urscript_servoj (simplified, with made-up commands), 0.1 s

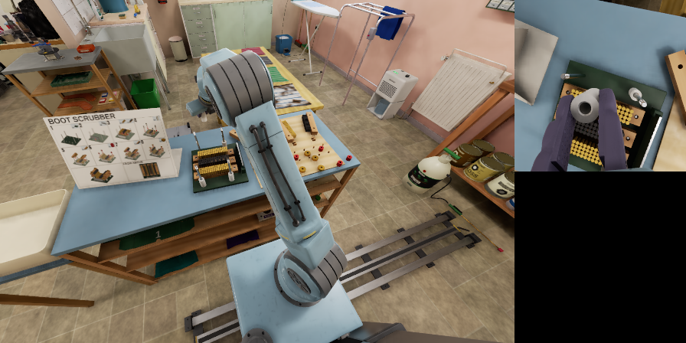R joints -24 34 -20 85 25 40 131, 704 154 235, 50 23 -84, 42 -91 -1, 22. Torso joints 484. Base. Head -19 52. Camera 11 160 665, 59 -20 -78, -32 -95 0
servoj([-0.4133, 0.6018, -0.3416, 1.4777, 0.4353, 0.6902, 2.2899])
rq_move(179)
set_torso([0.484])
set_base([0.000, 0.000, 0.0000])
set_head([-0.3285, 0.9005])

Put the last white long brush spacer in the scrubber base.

servoj([-0.4927, 0.6504, -0.3758, 1.4029, 0.4087, 0.7125, 2.3703])
rq_move(255)
